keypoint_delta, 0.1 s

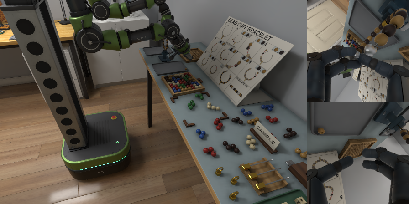R 167 422 947, 18 65 74, -74 -40 54, 15, tips 0 -16 129, 12 15 131, -12 15 130. L 83 366 1029, -2 65 -76, 70 55 45, 0, tips 0 9 129, 12 -11 130, -12 -1 127. Base. Camera 1308, 0 63 77, 100 0 0

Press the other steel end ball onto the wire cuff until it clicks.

R500500500496498503503502498t500501500i500500500m500500500 L500499501500500500500500500t500489492i500512493m500501499 B500500500
